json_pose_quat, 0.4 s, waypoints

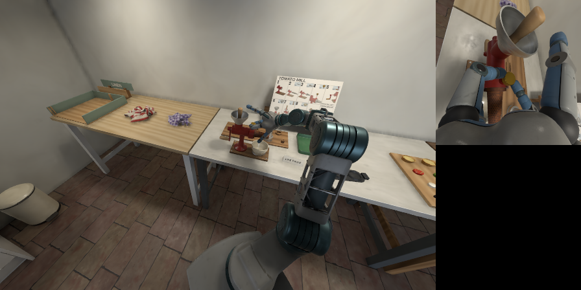R 591 -335 213, 80 25 -55, 29 -96 0, 20, tips 0 -19 155, 106 0 152, 0 20 155, -106 0 152. Base. Camera 18 130 673, 69 -29 -66, -39 -92 0
{"arm": {"position": [0.591, -0.335, 0.213], "rotation": [0.072, -0.870, -0.129, -0.470], "gripper": 0.020, "thumb": [0.000, -0.019, 0.155], "index": [0.106, 0.000, 0.152], "middle": [0.000, 0.020, 0.155], "ring": [-0.106, 0.000, 0.152]}, "base": [0.000, 0.000, 0.000]}

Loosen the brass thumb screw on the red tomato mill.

{"arm": {"position": [0.588, -0.335, 0.214], "rotation": [0.084, -0.865, -0.152, -0.470], "gripper": 0.026, "thumb": [0.000, -0.024, 0.155], "index": [0.106, 0.000, 0.153], "middle": [0.000, 0.024, 0.155], "ring": [-0.106, 0.000, 0.153]}}
